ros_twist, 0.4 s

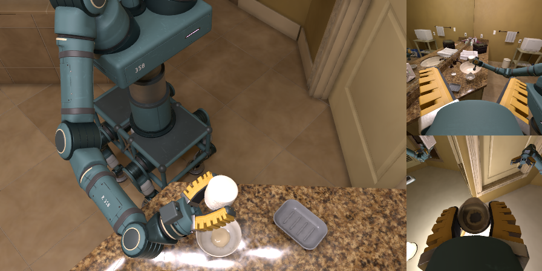R 654 -302 251, 39 74 55, -88 47 0, 49. L 541 194 470, 18 -98 -7, -98 -18 -11, 87. Camera 834 -550 890, -39 42 -82, 72 70 2

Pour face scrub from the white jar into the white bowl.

right_twist: {linear: {x: 0.001, y: 0.000, z: 0.461}, angular: {x: 0.00, y: 0.00, z: 0.00}}
right_gripper: {position: 0.040}
left_twist: {linear: {x: 0.000, y: 0.001, z: 0.000}, angular: {x: 0.00, y: 0.00, z: 0.00}}
left_gripper: {position: 0.087}
